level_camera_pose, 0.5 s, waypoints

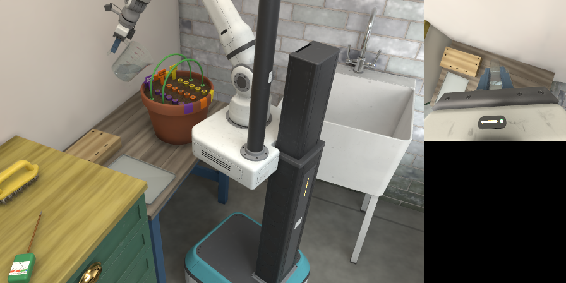R -405 644 1484, -50 86 2, 4 0 100, 22. Base. Camera 1046, 1 61 79, 100 -1 0
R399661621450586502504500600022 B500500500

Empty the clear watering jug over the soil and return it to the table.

R400659621447585503505499600000 B500500501
